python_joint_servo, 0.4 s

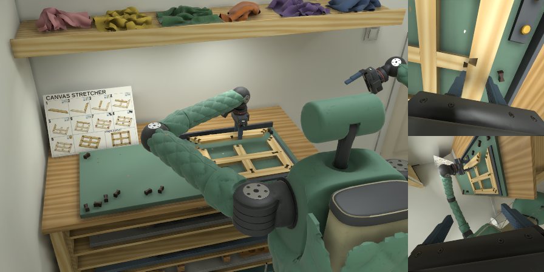R joints 81 83 -65 109 -34 75 -146, 631 -420 360, 3 86 -50, -10 -50 -86, 110. L joints 87 28 -88 92 87 -90 152, 826 24 93, 0 0 -100, 100 -3 0, 44. Torso joints 582. Base. Camera -743 615 1168, 81 -22 -55, -25 -97 0
right.servo_j([1.421, 1.455, -1.133, 1.909, -0.592, 1.305, -2.556])
right.gripper.move(0.110)
left.servo_j([1.516, 0.483, -1.538, 1.602, 1.518, -1.573, 2.658])
left.gripper.move(0.044)
torso.move(0.582)
base.move(0.000, 0.000, 0.000)

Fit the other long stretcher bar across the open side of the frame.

right.servo_j([1.423, 1.454, -1.132, 1.911, -0.592, 1.305, -2.552])
left.servo_j([1.494, 0.432, -1.549, 1.560, 1.498, -1.555, 2.699])
left.gripper.move(0.033)
torso.move(0.581)
